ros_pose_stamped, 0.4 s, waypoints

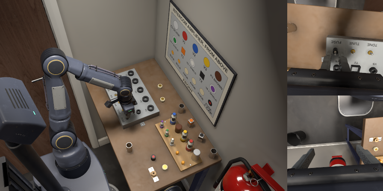R 330 -300 222, 0 0 -100, -3 100 0, 110. L 374 253 87, 0 0 -100, -2 100 0, 18. Camera 166 -464 1224, 23 56 -80, 92 -39 0
right_pose: {position: {x: 0.3296, y: -0.3000, z: 0.2218}, orientation: {x: -0.014, y: 1.000, z: 0.002, w: 0.002}}
right_gripper: {position: 0.1100}
left_pose: {position: {x: 0.3744, y: 0.2525, z: 0.0872}, orientation: {x: -0.011, y: 1.000, z: 0.000, w: 0.001}}
left_gripper: {position: 0.0183}

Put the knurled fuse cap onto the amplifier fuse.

right_pose: {position: {x: 0.3294, y: -0.3002, z: 0.2219}, orientation: {x: -0.014, y: 1.000, z: 0.002, w: 0.002}}
left_pose: {position: {x: 0.3839, y: 0.2001, z: 0.1068}, orientation: {x: -0.011, y: 1.000, z: 0.000, w: 0.001}}
left_gripper: {position: 0.0423}
